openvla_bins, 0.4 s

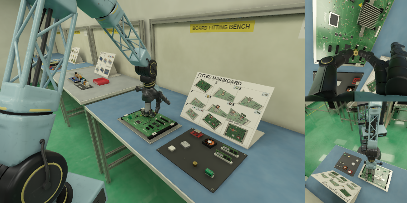R 12 60 945, 15 80 58, 56 -55 62, 12, tips 0 -19 176, 30 103 173, 0 16 178, -30 107 171. Base. Camera 527, -5 -91 -41

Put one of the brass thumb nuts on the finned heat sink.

116 125 160 100 106 132 0 128 128 128 128 128 128 128 128 128 128 128 128 128 128 128
